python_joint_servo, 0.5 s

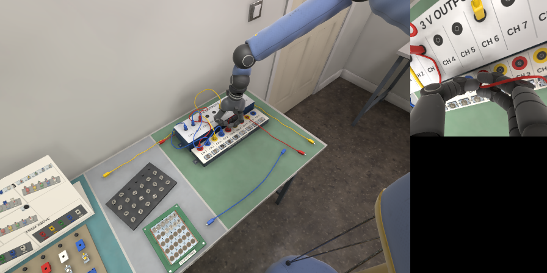R joints 69 82 -100 106 -51 -11 -92, 567 -611 75, 15 7 -99, -91 -37 -17, 0, tips 0 -10 158, 15 6 160, -15 6 160. Torso joints 885. Base. Camera 494 119 921, 15 -60 -79, -98 -20 -4
arm.servo_j([1.201, 1.433, -1.749, 1.858, -0.887, -0.190, -1.613])
arm.gripper.move(0.000)
arm.move_thumb(0.000, -0.010, 0.158)
arm.move_index(0.015, 0.006, 0.160)
arm.move_middle(-0.015, 0.006, 0.160)
torso.move(0.885)
base.move(0.000, 0.000, 0.000)

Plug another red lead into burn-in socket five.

arm.servo_j([1.191, 1.427, -1.753, 1.849, -0.873, -0.191, -1.618])
arm.move_thumb(0.000, -0.001, 0.154)
arm.move_index(0.015, -0.002, 0.157)
arm.move_middle(-0.015, -0.002, 0.157)
